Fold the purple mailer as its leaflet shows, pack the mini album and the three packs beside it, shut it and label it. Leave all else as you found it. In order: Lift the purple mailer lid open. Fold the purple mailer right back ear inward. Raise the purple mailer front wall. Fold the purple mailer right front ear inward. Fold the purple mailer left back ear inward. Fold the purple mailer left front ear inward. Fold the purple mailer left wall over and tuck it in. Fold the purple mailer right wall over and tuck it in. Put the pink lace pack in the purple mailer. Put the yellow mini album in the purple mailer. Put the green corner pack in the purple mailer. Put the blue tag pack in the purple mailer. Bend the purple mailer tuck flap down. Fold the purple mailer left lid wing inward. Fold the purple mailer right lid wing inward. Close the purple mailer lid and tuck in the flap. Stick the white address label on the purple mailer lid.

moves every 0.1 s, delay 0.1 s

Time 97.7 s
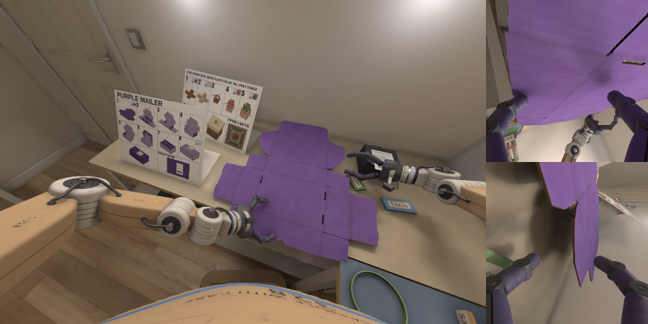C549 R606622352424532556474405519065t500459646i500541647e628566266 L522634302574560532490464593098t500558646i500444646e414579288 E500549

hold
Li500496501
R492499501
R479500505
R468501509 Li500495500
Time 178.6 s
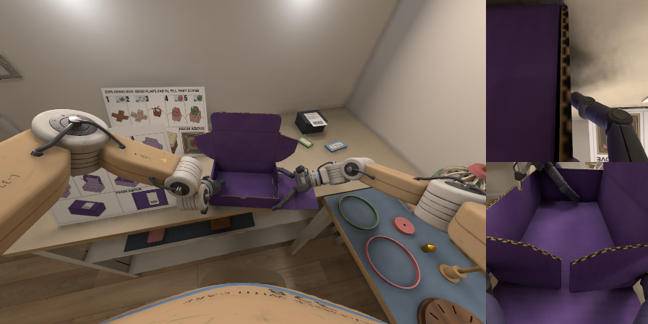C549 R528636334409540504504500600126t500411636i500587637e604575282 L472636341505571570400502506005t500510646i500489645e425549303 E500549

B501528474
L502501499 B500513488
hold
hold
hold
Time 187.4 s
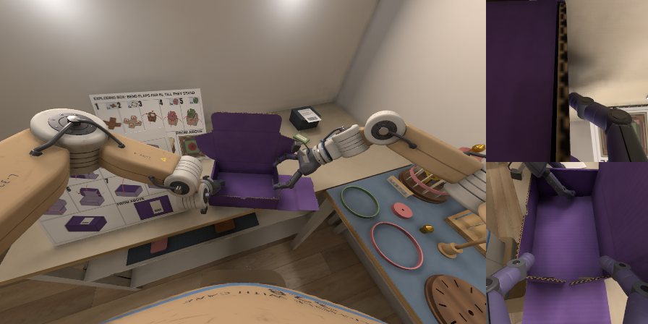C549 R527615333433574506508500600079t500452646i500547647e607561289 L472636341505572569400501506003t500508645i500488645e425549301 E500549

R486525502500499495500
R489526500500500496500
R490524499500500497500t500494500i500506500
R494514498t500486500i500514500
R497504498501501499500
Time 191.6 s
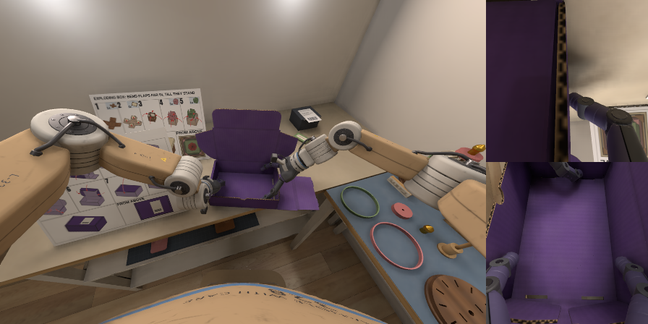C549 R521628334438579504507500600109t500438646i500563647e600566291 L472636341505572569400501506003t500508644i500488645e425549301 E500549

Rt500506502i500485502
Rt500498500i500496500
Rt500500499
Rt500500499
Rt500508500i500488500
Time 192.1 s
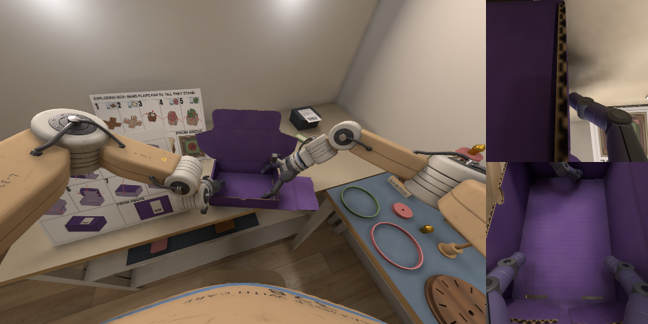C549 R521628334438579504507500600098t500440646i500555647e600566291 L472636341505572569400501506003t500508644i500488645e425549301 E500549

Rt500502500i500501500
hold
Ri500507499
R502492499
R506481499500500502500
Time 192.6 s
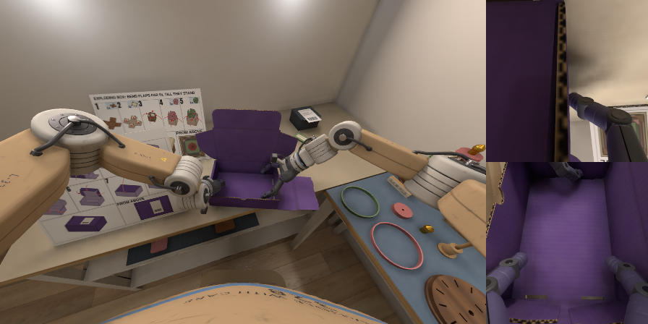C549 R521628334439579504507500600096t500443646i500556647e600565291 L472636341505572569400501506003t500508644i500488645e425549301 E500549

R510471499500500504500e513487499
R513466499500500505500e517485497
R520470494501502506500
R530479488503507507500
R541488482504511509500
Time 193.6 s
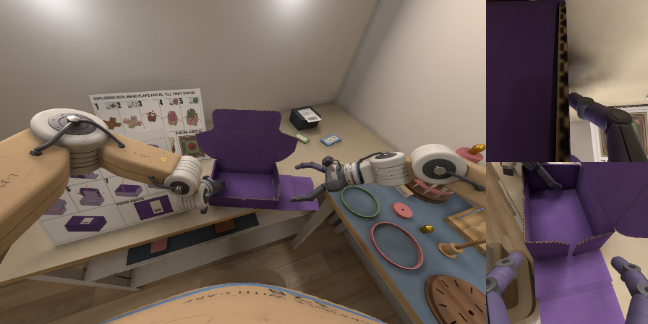C549 R551616320430560539538486591126t500421643i500578644e636562252 L472636341505572569400501506003t500508644i500488645e425549302 E500549

R514530460520517500500t500491494
R513532460520518498500t500497498e502513459
R514533463520516495500t500498498e493526466
R513537467520513491500
R511537472519509486500
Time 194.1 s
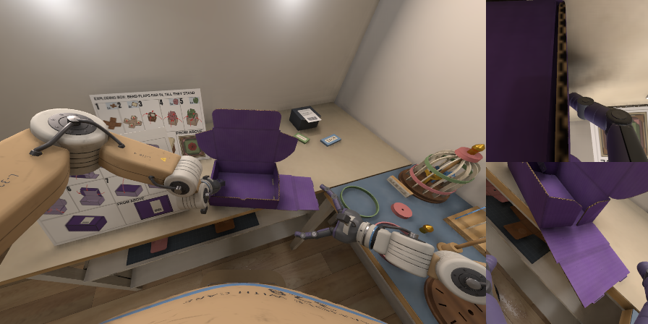C549 R558633303448544573557455568126t500409636i500590636e636571232 L472636341505572569400501506003t500508644i500488645e425549302 E500549

R508535480516504481500
R506532486514500478500
R504531490512499477500
R505530492512498477500
R506529495511496476500
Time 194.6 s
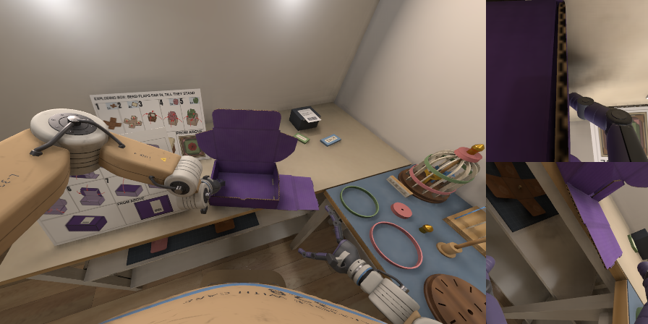C549 R562648297462540584538424553126t500409635i500590636e626586223 L472636341505572569400501506003t500508644i500488645e425549302 E500549

R507528499510495477500
R509527504510493477500
R510525507509492479500
R510524508508492480500
R508518506506494484500
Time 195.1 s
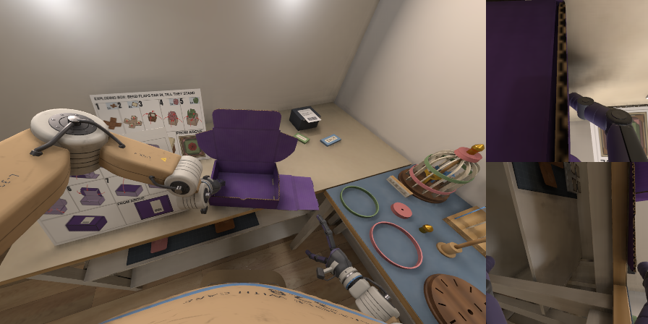C549 R568664299467537587494407537126t500409635i500590636e619593224 L472636341505572569400501506003t500508644i500488645e425549302 E500549

R503507503
R500501500500499498500
R499499499
hold
hold
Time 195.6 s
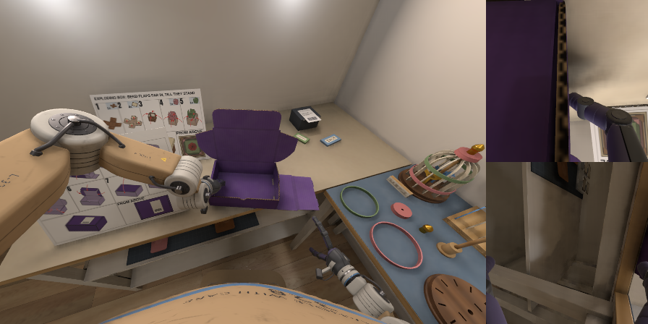C549 R569666300467537587487407535126t500409635i500590636e618594224 L472636341505572569400501506003t500508644i500488645e425549302 E500549

hold
L499499500
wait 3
R498499511e499502510
R497499522 Lt500480489i500531482
R496495526
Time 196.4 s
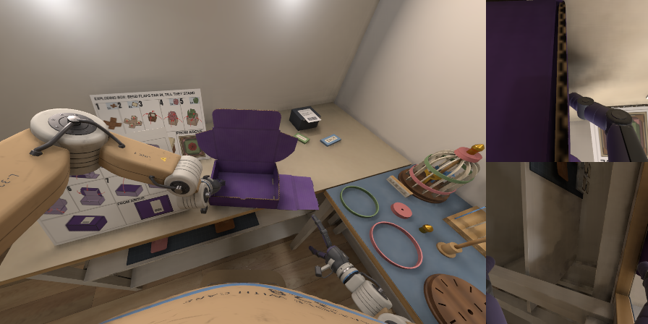C549 R568666304467537587487407535126t500409635i500590636e617595228 L472636342505572569400501506003t500508644i500488645e425549302 E500549

R497489522499500499500
R500477513498498499500t500503502i500496503
R502466504496495498500t500504503i500497503
R502459499494491497500t500503502i500497502
R500457498493487497500t500510505i500486506
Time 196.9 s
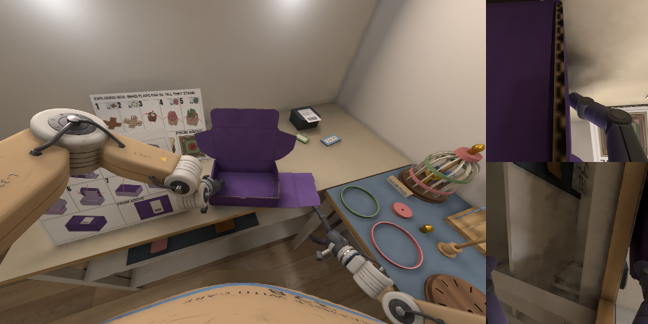C549 R568652310462545581480410540126t500413638i500586639e627585232 L472636342505572569400502506003t500508645i500489645e425549302 E500549

R498460500493485496500t500518508i500473510
R497462501492484495500t500518508i500472509
R496466502491485495500t500499501i500505500
R496468503491485494500t500497501i500513499
R495471504492485493500t500496500i500518497
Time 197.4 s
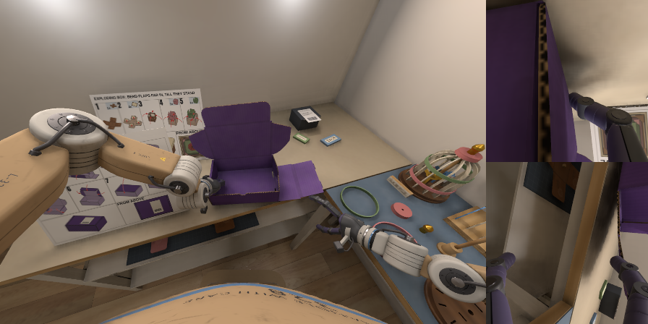C549 R566637310449558564463419545126t500424645i500573646e639563239 L472636342505572570400502506003t500508645i500489645e425549302 E500549

R495474505492485492500t500502502i500501500
R494475506491484492500t500504502i500492502
R492475508491483491500t500509503i500483505
R490476510492482491500t500505500i500495500
R489477512493482490500t500507499i500499499
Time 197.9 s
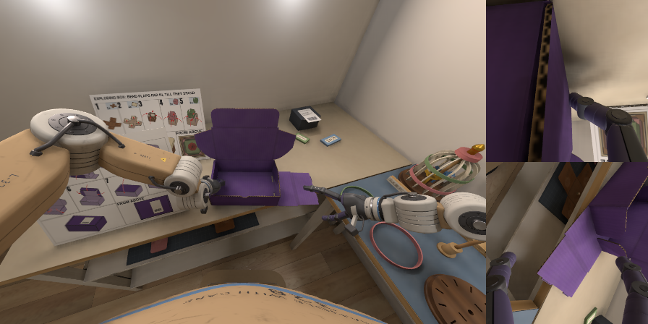C549 R563625313444573540439432541118t500431648i500566649e639556248 L472636341505571570400501506003t500508645i500488645e425549302 E500549

R486478514493482490500t500500498i500501497e482504547
R484479516494482490500t500506499i500493499e477500552
R481481517495482490500t500503501i500493502
R479482518496483490500t500513502i500481503
R476484518498485490500t500502499i500497499e465487551
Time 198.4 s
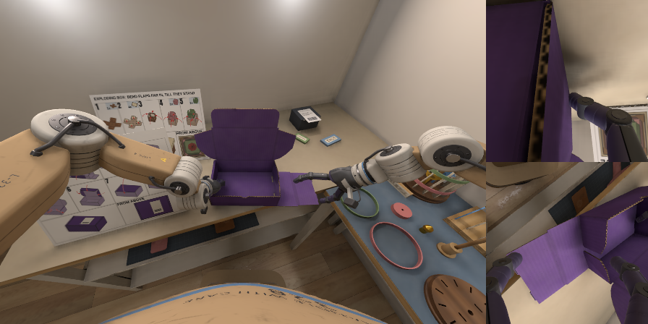C549 R555616321450585516418447523103t500439647i500558649e628556272 L472636341505571570400501506003t500508645i500488645e425549301 E500549

R473486517500488490500t500505499i500496498e465478546
R470488516502490490500t500499499i500505498e464475541
R469490515504492490500t500507501i500489500e465474534
R472494511505496493500t500506500i500497500e471479525
R476497508505499496500t500509499i500492499e478485517
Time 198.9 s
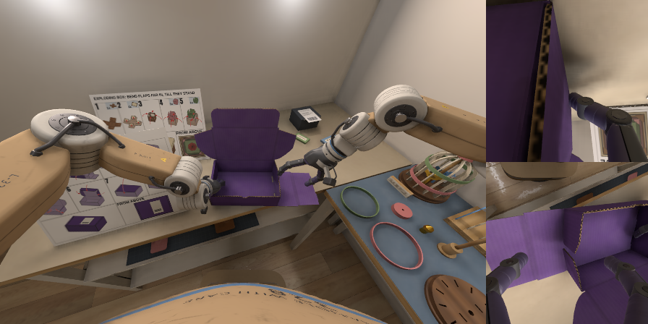C549 R542611329462592512408461507086t500447647i500550647e612545290 L472636341505572570400502506003t500508645i500488645e425549301 E500549

R479501505505501498500t500507499i500497499
R481504504506502500500t500507499i500496499
R482506503507502500500t500506500i500495500
R484507503507502499500t500507500i500495500
R485508502506503499500t500506500i500495500
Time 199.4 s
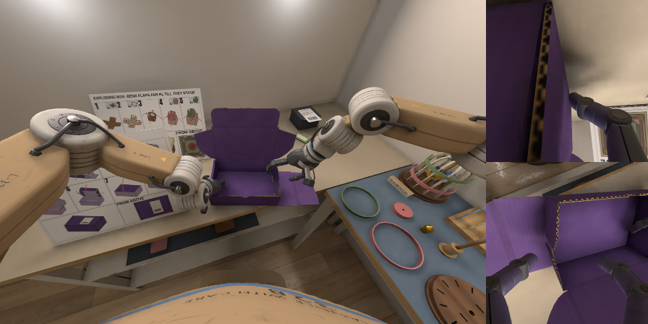C549 R532613332464591522408462506069t500458646i500544646e605545294 L472635341505572570400501506003t500508645i500488645e425549301 E500549

R486508501506503499500t500504500i500495500
R491504501t500501500i500497500
Rt500507499i500488499
Rt500501500i500498500
hold
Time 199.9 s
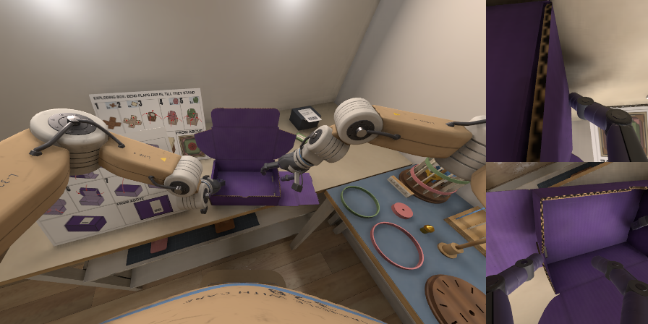C549 R529616333466590528407463506053t500465645i500534646e602547295 L472635341505572570400501506003t500508645i500488645e425549301 E500549

R502497498t500493501i500507501
R512491497496498500500t500488500i500511500 L500501499
R525485495490496501500t500490500 L500502499
R536479493486495501500 L500502499
R543479490485495502500t500496500i500505500e522475489
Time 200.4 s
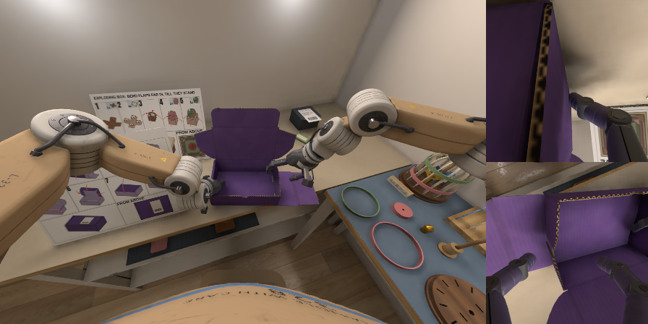C549 R538611331464592516408462506077t500452646i500546646e608543293 L472636341505571570400502506003t500508644i500488645e425549302 E500549

R543487482489501505500t500485500i500516500e533486478
R543498472494509507500t500474500i500527500e545501464
R541508465498515508500t500469495i500535493e550513451
R538512464501517508500t500472489i500529489e547513443
R536514462502518509500i500518490e543509435
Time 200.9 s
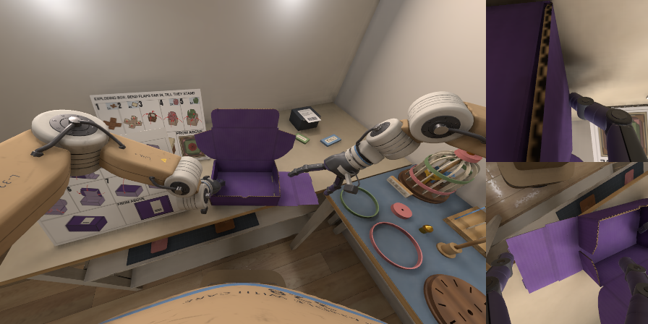C549 R561613316454587517417451527126t500414639i500585640e631544272 L472636342505571570400501506003t500508644i500488645e425549302 E500549

R533516463503518509500t500494495
R528520466505520510500t500497498
R519524472507521511500t500498499
R509528479509522512500
R502530485511522511500 L499502499
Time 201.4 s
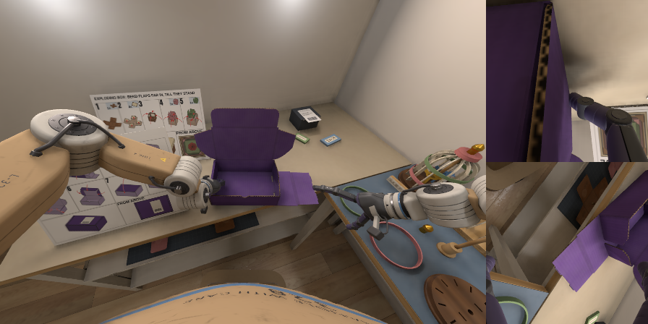C549 R571623304450576540439435545126t500409636i500591636e643545241 L472636342505571570400502506003t500508644i500488645e425549302 E500549

R499532488511522511500
R498534489512522510500
R497537490512522510500
R497540491513521509500
R496541495513518507500
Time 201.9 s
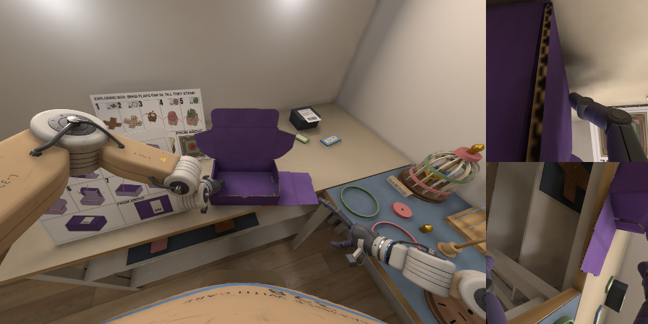C549 R571641300459557571471418549126t500409636i500591636e639563242 L472636342505571570400502506003t500508644i500488645e424549302 E500549

R495540500512515506500e466565505
R494538505511512505500e463557503
R493538508510510504500
R493538509509509503500
R493535511508508502500
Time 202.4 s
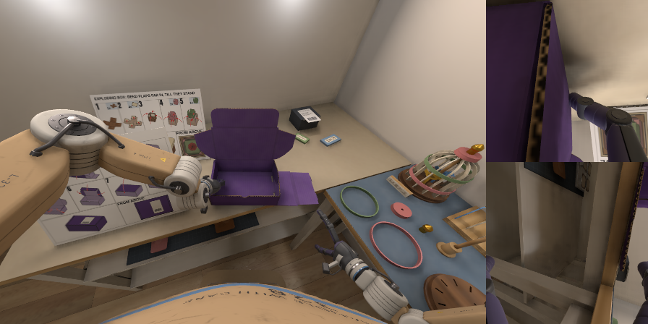C549 R571661302471539587487408537126t500409636i500591636e621590241 L472636342505571570400502506003t500508644i500488645e425549302 E500549

R494523516506505501500
R494510521503503501500
R495502525
R495500525
R496498525
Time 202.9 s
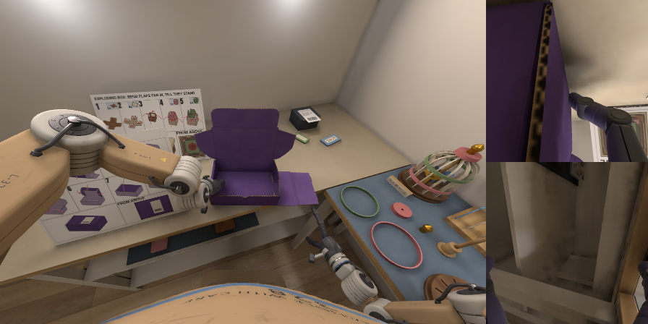C549 R569667313475534591491406532126t500409636i500591636e612598243 L472636342505571570400502506003t500508644i500488645e425549302 E500549

R496498522
R497498514
hold
hold
hold
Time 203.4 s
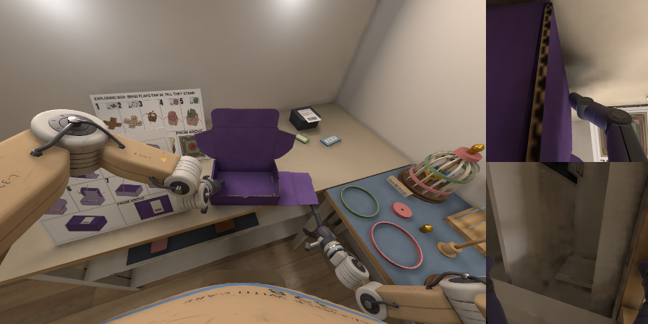C549 R568667319475534591491406533126t500409636i500591636e611597246 L472636342505571570400502506003t500508644i500488645e425549302 E500549

R500488499499499499500e510491507 L500504499i500531481
R501478499498498499500t500502501i500499501 L500505499
R501472498497496499500
R500469497496494499500t500503502i500498501
R500465497494491498500t500506503i500493503
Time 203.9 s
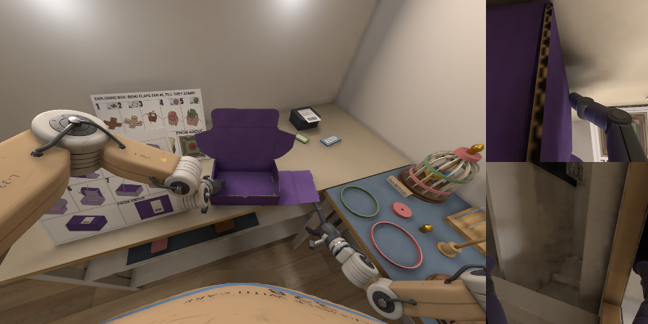C549 R569657319471539588488408537126t500410637i500589637e621588249 L472636342505571570400502506003t500508644i500489645e425549302 E500549

R499462496492488497500t500510505i500487506
R499462496491485495500t500516507i500476509
R498463497490482495500t500516507i500476508
R497465499490481494500t500500502i500504501
R497468501490482494500t500493499i500510500
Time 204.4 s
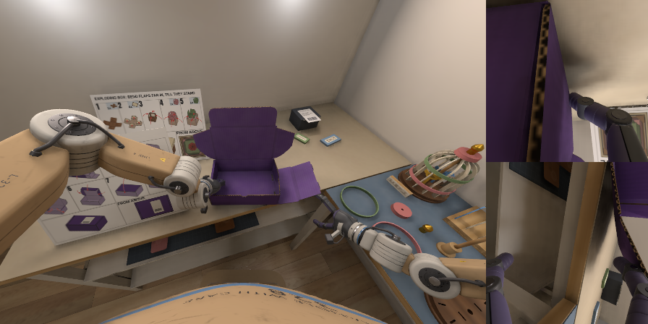C549 R568640317455555571469416545120t500427645i500565648e637564250 L472636342506571570400502506003t500508644i500489645e424549302 E500549

R496470503490482493500t500495499i500511498
R496472504491481493500i500494501 Li500530483
R495473506491480492500t500511504i500480504
R493475508492479491500t500517505i500471503
R490476510492479490500t500524506i500464500e492484530
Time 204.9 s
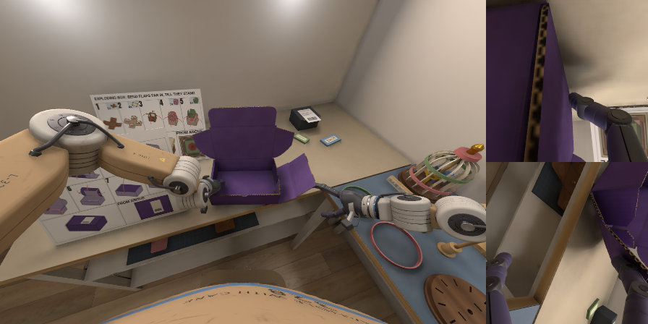C549 R565626319444571542441430540097t500435648i500549651e639550253 L472636342506571570400502506003t500508644i500489645e424549302 E500549

R488477512493478490500t500520504i500471497e487484538
R487479514494479490500t500516501i500485497
R485480515494480489500t500498495i500526496 L499505498
R481480516495481489500t500489495i500542496
R478481517497482489500t500499497i500530496
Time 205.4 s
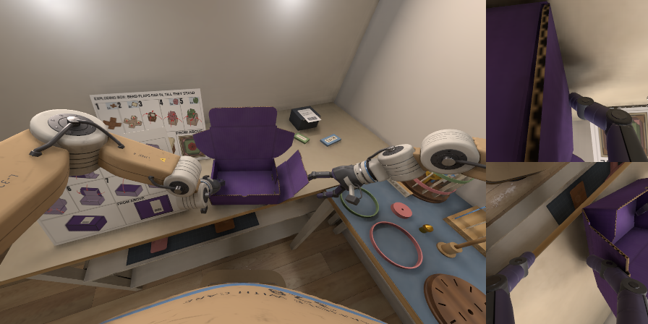C549 R558616325448584515419446521095t500444647i500555647e630542273 L472636342506571570400502506003t500508644i500488645e424549302 E500549

R474484517499485490500t500497499i500525494
R471486516500487490500t500503499i500503498
R469488515502490490500i500495501
R468490514504493491500t500505499i500490502
R470494511505496493500t500503500i500490502
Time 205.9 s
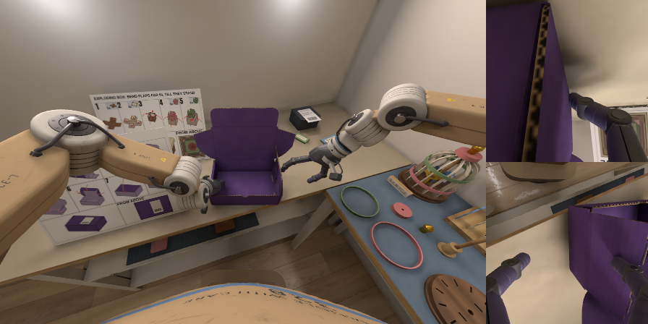C549 R545611332459591508409459504093t500448646i500557645e612535290 L472636342505571570400502506003t500508644i500488645e425549302 E500549

R475498508506498496500t500507500i500492501
R478502505506500498500i500494501
R480505503506502500500t500505500i500494500
R481507502506503500500t500505500i500495500
R483507502506503500500t500498501i500495500
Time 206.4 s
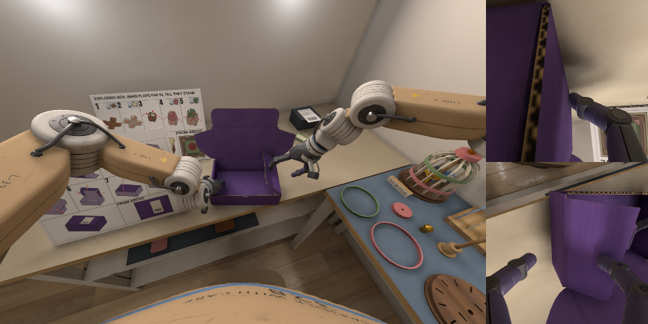C549 R534613336462591518408462500068t500456646i500541646e605537295 L472636342505571570400502506003t500508644i500488645e425549302 E500549

R484508502507503499500t500508500i500483498e490504505
R485508502507503499500t500520497i500468493
R490506501t500528494i500462488
Rt500498500i500511502
Ri500528507
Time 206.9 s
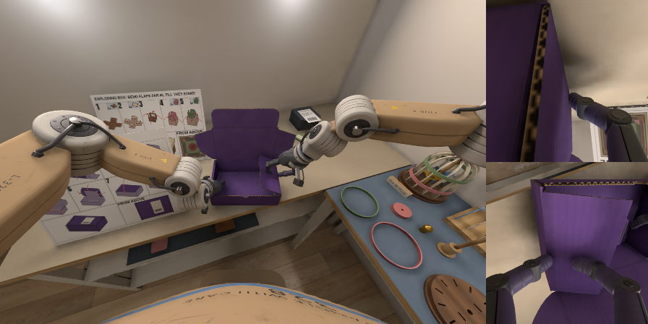C549 R529616337464590526407462501016t500476643i500509638e601539297 L472636342505571570400502506003t500508644i500488645e425550302 E500549

Rt500485503i500539509
Ri500529503
Rt500499500i500519500
R499499499501500499500i500507499
R498504501503500494500t500501500
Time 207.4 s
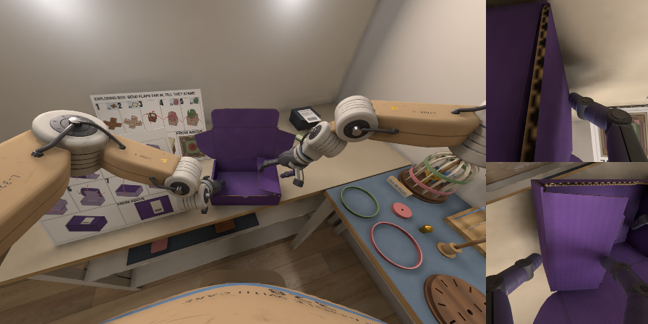C549 R529617337464589526407462501073t500462646i500551647e601539296 L472636342505571570400502506003t500508644i500488645e425550302 E500549

R495509503506501489500t500508499i500486499
R494514505509502485500t500515497i500474498
R495517505510502485500t500520495i500466495
R497517504511502487500t500520495i500469494
R497518504512502491500t500519495i500476494
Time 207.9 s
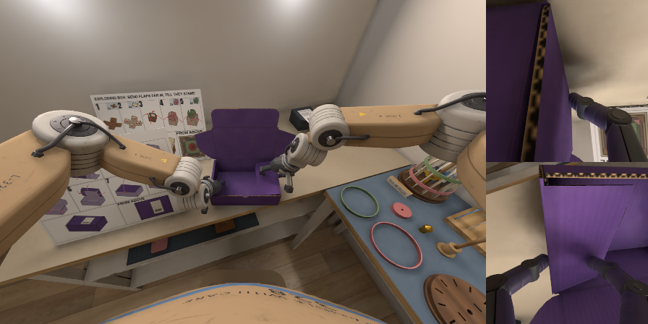C549 R529624340485590540401484499032t500474643i500523643e588540301 L472636342505571570400502506003t500508644i500488645e425550302 E500549

R496517503511502494500t500519495i500481494
R496515502509501497500t500516497i500494499
R496513501508500499500t500512499i500503502
R497512500507500501500t500510499
R498510500506501502500t500514497i500495499
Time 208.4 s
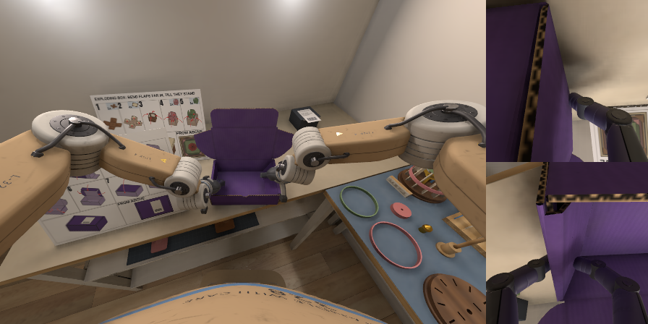C549 R530630342491583555400490499022t500479644i500518643e583545302 L472636342505571570400502506003t500508644i500488645e425550302 E500549

R499507500505501502500t500515495i500489496
R499505500504500502500t500519492i500480491
R499505500504500503500t500518493i500482492
R500504499503500504500t500523492i500477490e508503498
R502504500503500505500
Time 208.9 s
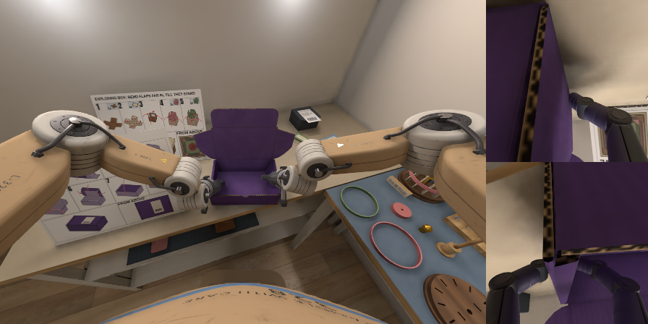C549 R531631343489578562401487499016t500483643i500516642e586548301 L472636342505571570400502506003t500508644i500488645e425550302 E500549

R503504500502500505500i500476489
R503504500502501505500t500522490i500477490
R503504501502501505500t500521491
R504504501502500505500
Rt500518492i500474489
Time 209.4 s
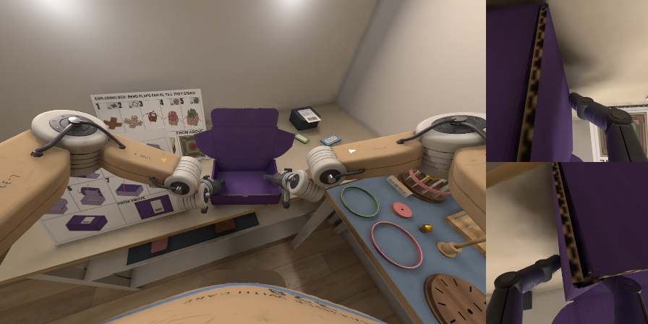C549 R533631343483574565402478499015t500489643i500520644e593548300 L472636342505571570400502506003t500508644i500488645e425549302 E500549

Ri500472487
hold
hold
R501503501500501502500
R501502501500501504500
R502502501500501504500
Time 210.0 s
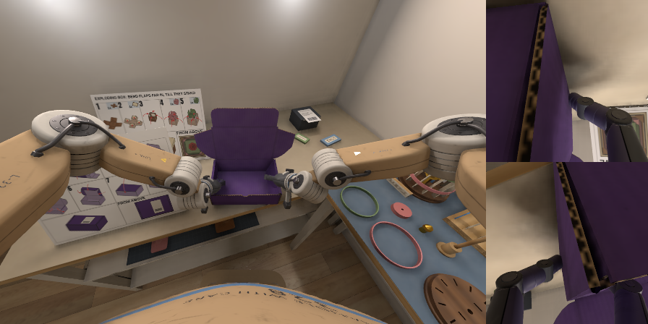C549 R533631343481573566403476499015t500489643i500520644e596549299 L472636342505571570400502506003t500508644i500488645e425549302 E500549

R502502501500500504500
R501502501500500504500
R501502501500501504500t500515493i500470487
R501502501500501505500
R501502501499501505500
